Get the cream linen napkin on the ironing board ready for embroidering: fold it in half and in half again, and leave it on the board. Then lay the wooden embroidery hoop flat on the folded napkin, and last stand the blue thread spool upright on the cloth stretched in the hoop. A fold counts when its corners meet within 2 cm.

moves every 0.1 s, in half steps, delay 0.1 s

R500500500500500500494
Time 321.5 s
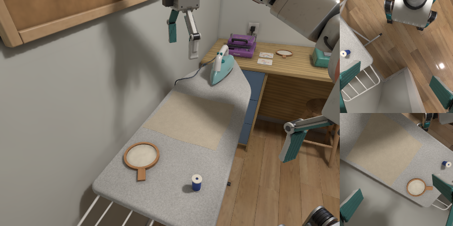C538 R506559405500600500537500407144e572522448 L552568287500600500537500407144e589514212

R505510496500488500500
R512524490500470500485
R522546480500448500500
R530560473500430500491
R535572470499418498500
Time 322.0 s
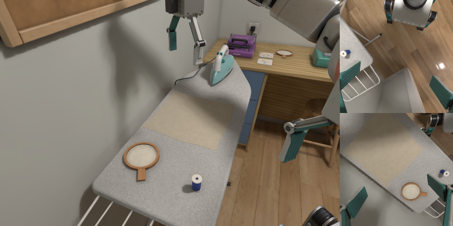C538 R508564403500600500555500416125e572525450 L552568287500600500537500407144e589514212

R536574468499414498491
R538576467499412498500
R538576467500412500492
R538574467500412500500
R538576467500412500491
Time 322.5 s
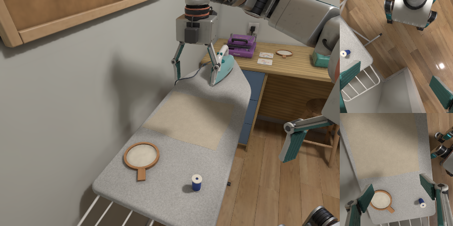C538 R516580396500600500595500468102e574535453 L552568287500600500537500407144e589514212

R538576467499412498500
R538576467499412498491
R538574467500412497500
R538576467500412500491
R536574468500412500500
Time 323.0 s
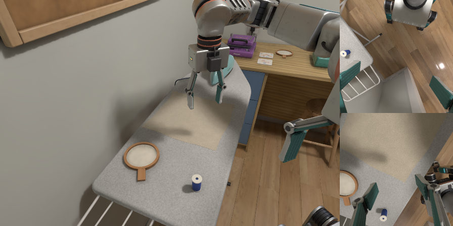C538 R524597389501600501594499534080e575544454 L552568287500600500537500407144e589514212

R535574470499412498491
R532570472499412498500
R527566473499412498500
R522574477500430500500e493496498
R521590481500458500500e488490494
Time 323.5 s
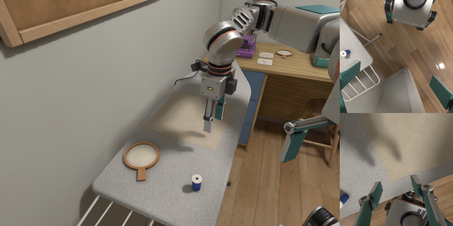C538 R531613382501600501553498585066e574546454 L552568287500600500537500407144e589514212

R516594487e485492494
R508578491e484490493
R502550496e491492495
R500526497e497500500
Re501504502
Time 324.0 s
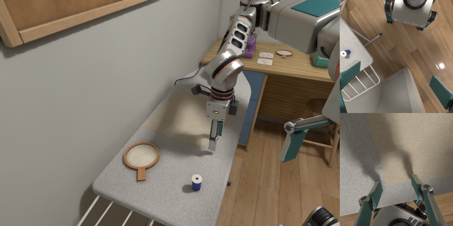C538 R534629380501600502542498591066e571543452 L552568287500600500537500407144e589514212

hold
hold
hold
R498504501
R500508503
R501512502
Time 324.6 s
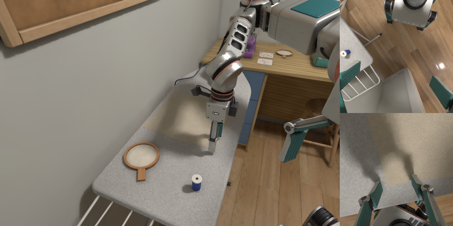C538 R534630380500600501542499591066e571543452 L552568287500600500537500407144e589514212

R501512502
R500512500
R500512500
R500512500
R500510500
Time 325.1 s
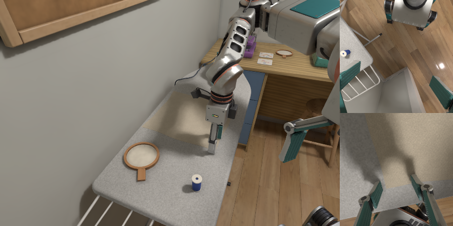C538 R534632380500600501542499591066e570543452 L552568287500600500537500407144e589514212

R500500500
hold
hold
hold
hold
hold
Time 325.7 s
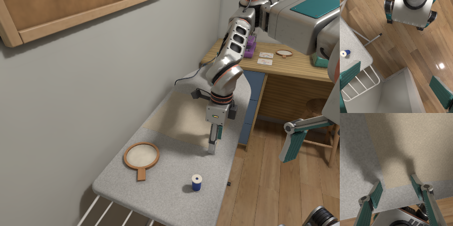C538 R534632380500600501542499591066e570543452 L552568287500600500537500407144e589514212

R500500500500500500483
R502500506
R506500513498502501467
R508500517
R509502518499500498490
R509504518502500499490
R511504520502500499490
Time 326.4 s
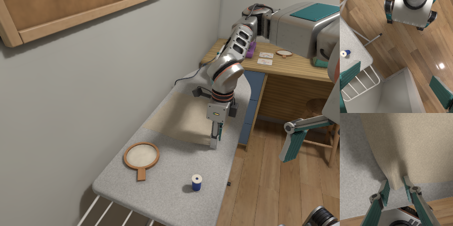C538 R535632383500600500543500590033e576553455 L552568288500600500537500407144e589514212

R512504521500500500490
R510504522500500500490
R508504517502500499490
R503504507502500499494
R501504504502500499494
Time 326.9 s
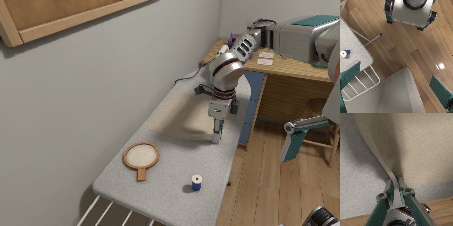C538 R537633387500600500542500591012e583566457 L552568287500600500537500407144e589514212

hold
R500502503500500500495
hold
hold
R502480506
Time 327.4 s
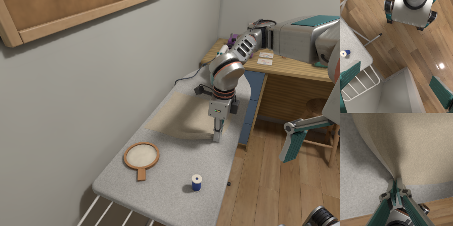C538 R537633387501600501542499591002e583566457 L552568287500600500537500407144e589514212

R506458511
R512430524
R519414536
R525410557
R533418573
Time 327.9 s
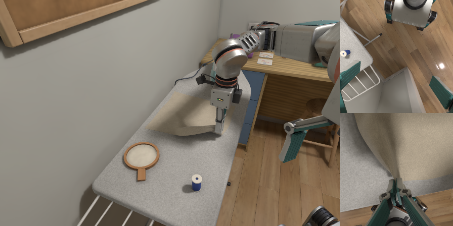C538 R539623391500600500542500591002e588569458 L552568287500600500537500407144e589514212

R540438588502500499500
R546458599
R549486606
R549512606
R546540602
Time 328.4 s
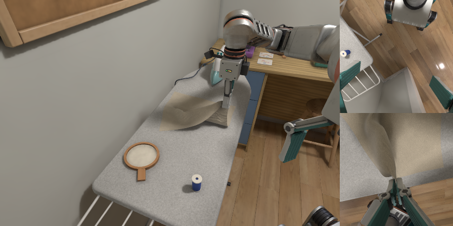C538 R547610409500600499542501591002e608574461 L552568287500600500537500407144e589514212

R540562591
R532580572
R525590554
R518580535501500502500
R511560520
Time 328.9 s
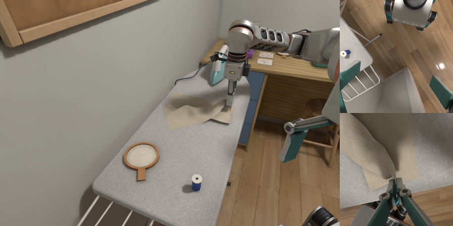C538 R555623428501600500542500591002e631579458 L552568287500600500537500407144e589514212

R505534509
hold
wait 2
R500500500
R497500497500500500533
R491496482
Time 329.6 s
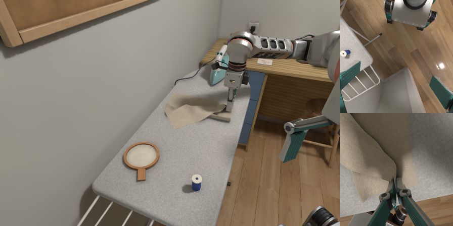C538 R557631430500600500542500591002e636583456 L552568287500600500537500407144e589514212

R485490468500500500540
R482476465500500500540
R481460469500500500536
R476434476
R460424476
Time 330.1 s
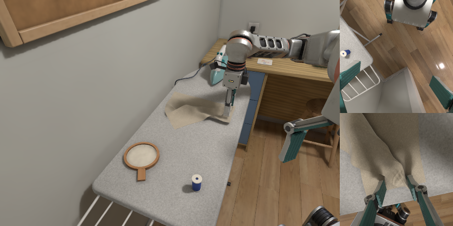C538 R554628425500600500542500591054e629582457 L552568287500600500537500407144e589514212

R428442471500498500500e394470515
R399470463499496498500
R381492460500496497500
R377500458502496499500
R377504458501496502500
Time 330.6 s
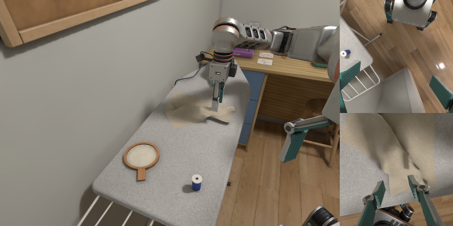C538 R538618418501600500541499591054e607574460 L552568288500600500537500407144e589514212

R377504458500496503500
R377506458498494501500
R381512460
R396530466
R418548474498498504500
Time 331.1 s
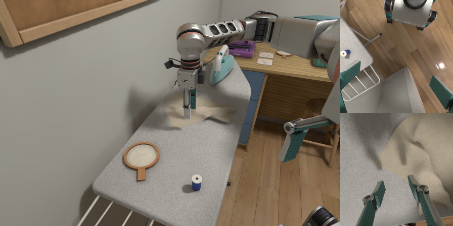C538 R511619409502600502537498593054e578556456 L552568288500600500537500407144e589514212

R451558483
R478554492
hold
R502516499
hold
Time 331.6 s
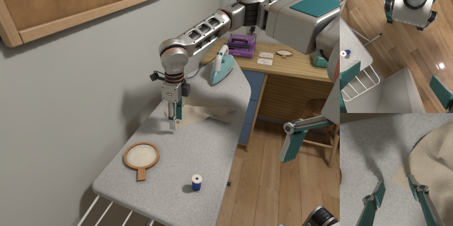C538 R500628405501600501537498593054e567541450 L552568287500600500537500407144e589514212

hold
hold
R498502501
R498504504
R496508508
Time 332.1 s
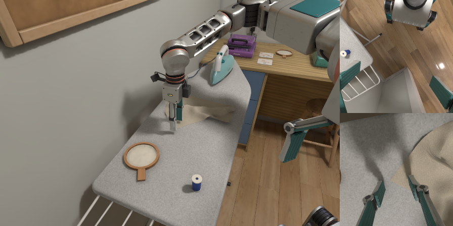C538 R500629405501600501536499593054e567542450 L552568287500600500537500407144e589514212

R498510510500502500500
R496510508
R498510504
R498510501
R500512500
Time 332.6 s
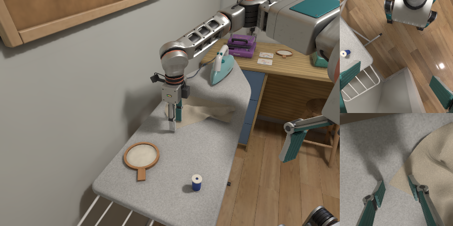C538 R500631407501600501537499593054e567542450 L552568287500600500537500407144e589514212

R500512500
R500512500
R500510500
R500500500
hold
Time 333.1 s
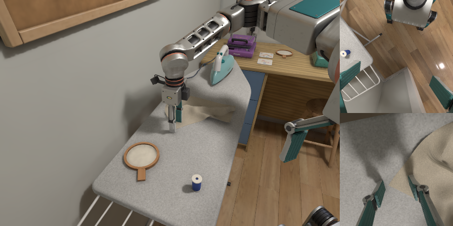C538 R500632407501600501537499593054e567542450 L552568287500600500537500407144e589514212

hold
hold
hold
hold
R500500503500500500487
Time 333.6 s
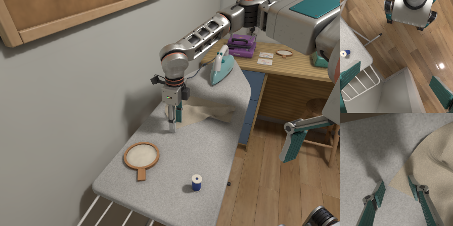C538 R500632407501600501537499593054e567542450 L552568287500600500537500407144e589514212

R502500509
R506500513500500500476
R507502515
R507502515500500500490
R505504516501500502490
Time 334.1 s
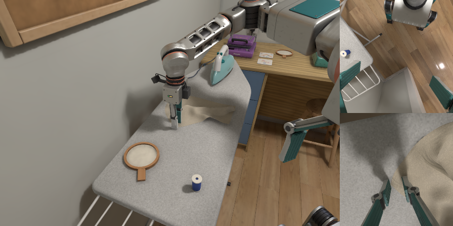C538 R500632409501600501537499593023e569543451 L552568287500600500537500407144e589514212

R507506518500500500491
R508508517500500500491
R506508513
R505508509502500499495
R502508506502500499500
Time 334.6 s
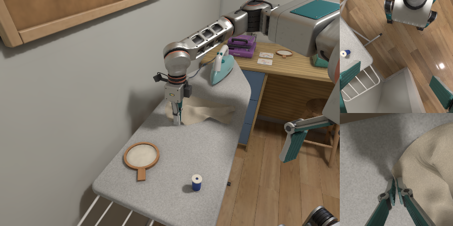C538 R501633412500600501537499593003e572547453 L552568287500600500537500407144e589514212

R503506503
hold
hold
R501482507500496500500
R503460513501490502500
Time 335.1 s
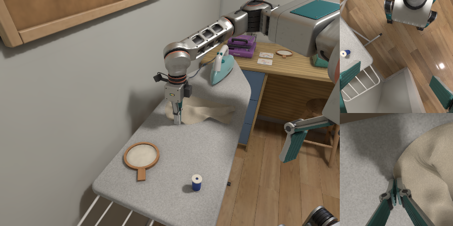C538 R502633412500600501537499593002e572548453 L552568287500600500537500407144e589514212

R502426522501482504500
R505406532502476506500
R503396549502474506500
R504400566504472505500
R504414584504470505500
